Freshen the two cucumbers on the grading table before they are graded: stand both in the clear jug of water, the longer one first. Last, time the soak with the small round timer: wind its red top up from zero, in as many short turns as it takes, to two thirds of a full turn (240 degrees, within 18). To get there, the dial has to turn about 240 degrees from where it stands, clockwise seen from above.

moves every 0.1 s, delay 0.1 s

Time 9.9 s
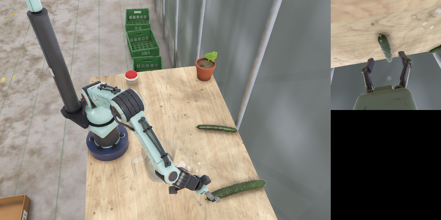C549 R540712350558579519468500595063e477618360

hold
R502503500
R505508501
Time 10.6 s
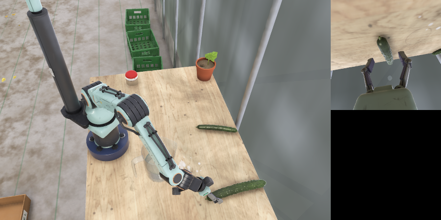C549 R545719351558579519469500595063e482625358

R515522504
R510516503500501500500
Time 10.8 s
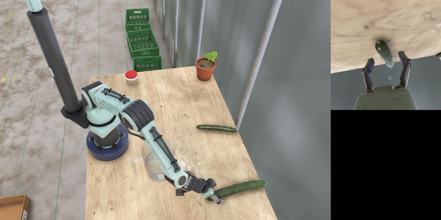C549 R548724352559579519469500595063e484629358

R505508501500501500500
hold
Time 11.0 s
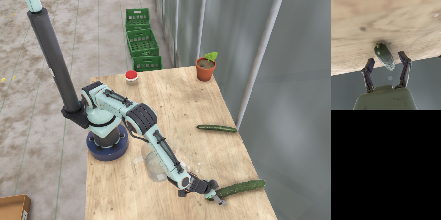C549 R549726352559579518470500595063e485630358

hold
R500500500500500500462
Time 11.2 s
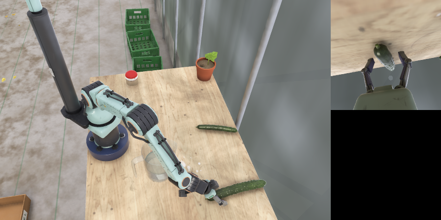C549 R549726352559579518470500595063e486630358

hold
hold
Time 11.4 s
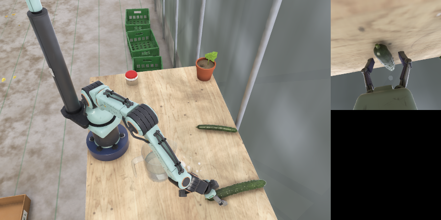C549 R549726352559579518470500595054e486630358

hold
hold
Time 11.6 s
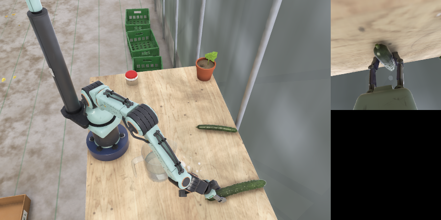C549 R549726352559579518470500595032e486630358

hold
hold
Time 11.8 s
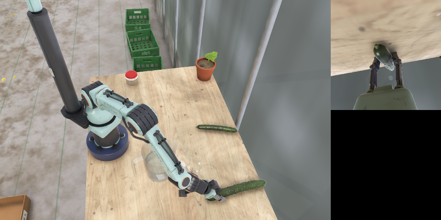C549 R549726352559579518470500595031e486630358

R500501500500500500494
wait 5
R500497500499500502500
R500492500499500505500
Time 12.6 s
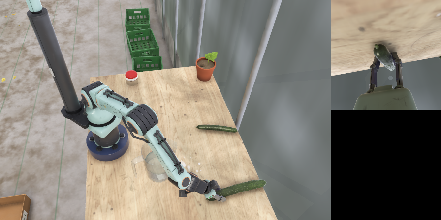C549 R549726352558579518470500595031e486630358

R501483500497500510500
R501476500496500515500
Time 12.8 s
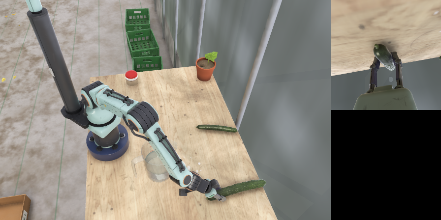C549 R549723352554582517470500595031e486628360

R501470500494500519500
R500467500494500521500
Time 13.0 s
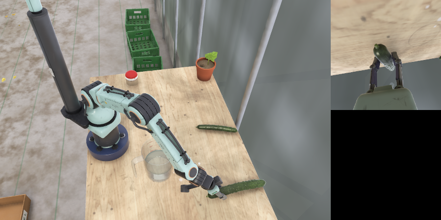C549 R549717352542590514470500595031e487623365

R500466500494500522500
R499467500493500523500
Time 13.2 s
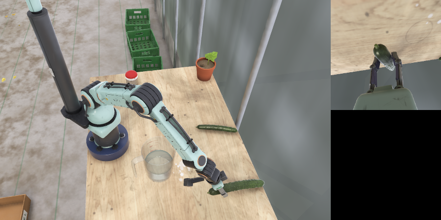C549 R549711352529595510470499595031e489619370

R499468500493500523500
R498470500493500523500
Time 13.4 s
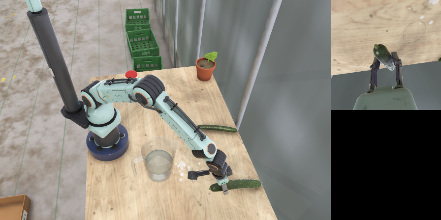C549 R549706352515599506470499595031e491618375

R497471500494500522500
R496473500494500522500
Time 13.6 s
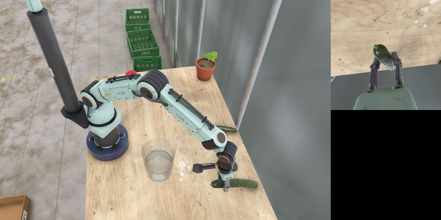C549 R548702352505600503470499595031e494618378

R494473500494501521500
R492471502495502520500
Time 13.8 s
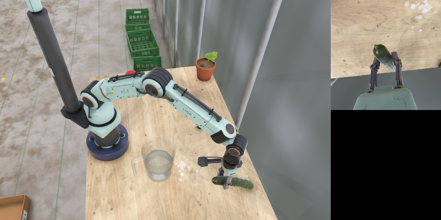C549 R547696352489599498471499596031e497620382

R486465506496504516500
R480459510498507512500
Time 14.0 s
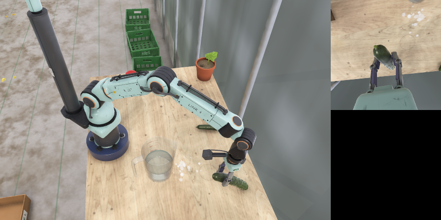C549 R545690353479598496474498596031e499620385

R473453514499510507500
R468449517500512504500
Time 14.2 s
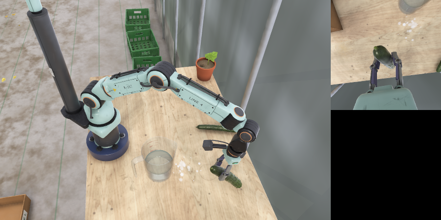C549 R541683355476597497478498598031e496616388

R464447519501513502500
R462447521501514502500
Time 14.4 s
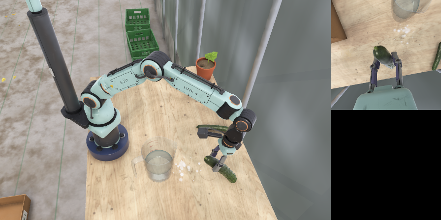C549 R535674358474597499486498599031e491608391

R459449522501515502500
R456452524501517502500
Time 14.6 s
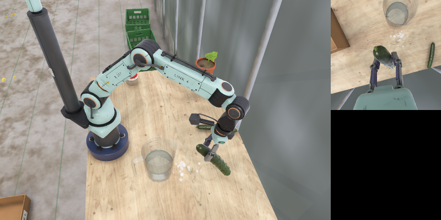C549 R528665362473596501495497600031e484601393

R453456525501517503500
R451461527501518503500
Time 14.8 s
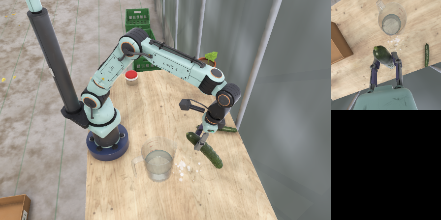C549 R518655367472596506508496600031e476596396

R448468528501519504500
R445475530501521505500
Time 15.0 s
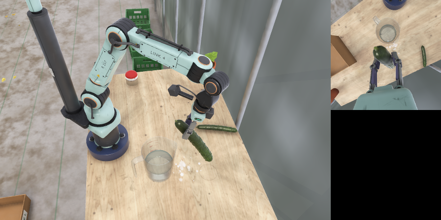C549 R511651371471595508516496599031e468591400

R442484531501521506500
R443492530500520506500
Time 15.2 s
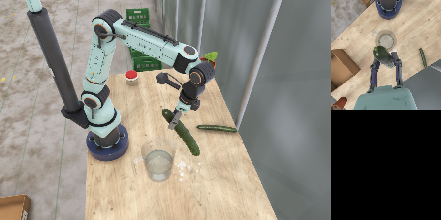C549 R501647376469594513529497596031e459588403

R456498523500516505500
R471501515500511503500
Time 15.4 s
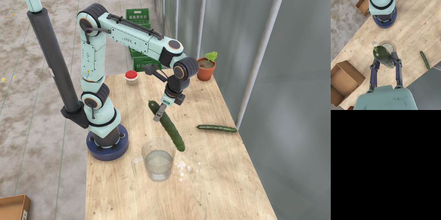C549 R492647381467593516539498592031e451586405

R482502510500507502500
R486503508500505501500
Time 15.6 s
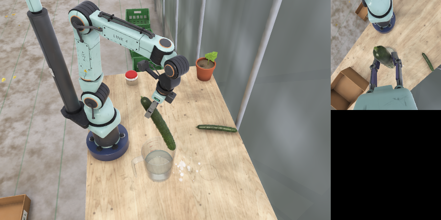C549 R488647383466593518544499590031e448586406

R487503508501505501500
R487503508501505501500e487499504
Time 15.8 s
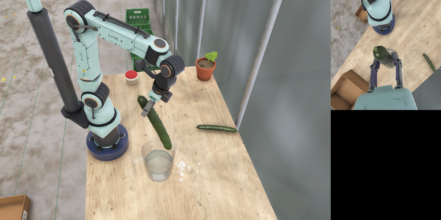C549 R486648385466592519547499588031e445585406

R487502508500505501500e488499505
R486502507500505501500e489500507
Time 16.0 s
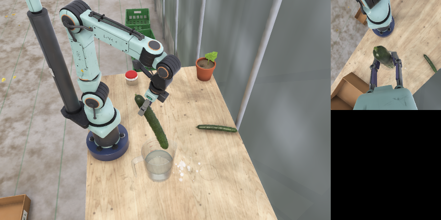C549 R483648386466592520550500587031e443585406

R485503508500506501500
R488503506
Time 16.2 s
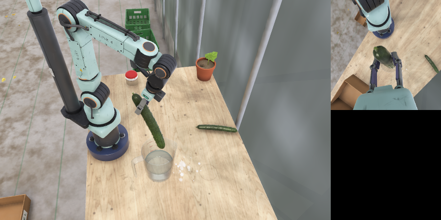C549 R481649388466592521553500585031e441585408

R493502503500502501500
hold
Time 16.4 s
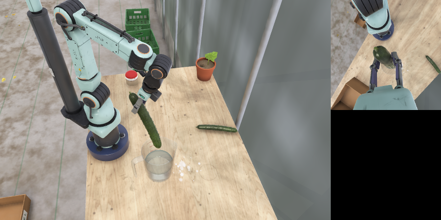C549 R480649388466592521553500585031e439585408

hold
hold
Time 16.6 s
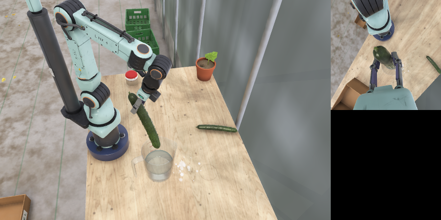C549 R480649388466591521553500585031e440585408

R500501500499500499500
R500504500498501497500
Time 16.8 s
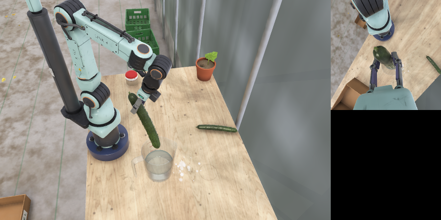C549 R480649388466592521553500585031e439585408

R501511500496501496500
R502519499496501496500
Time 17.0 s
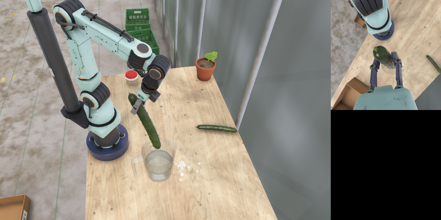C549 R480651388469593519554501584031e439585409

R504529497496500497500
R505537496
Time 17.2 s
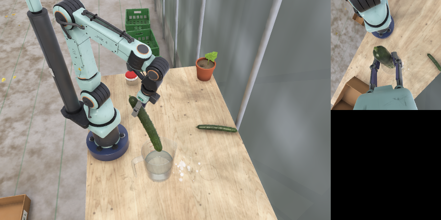C549 R480655388470594518554502584031e439585410

R506541495
R507543495
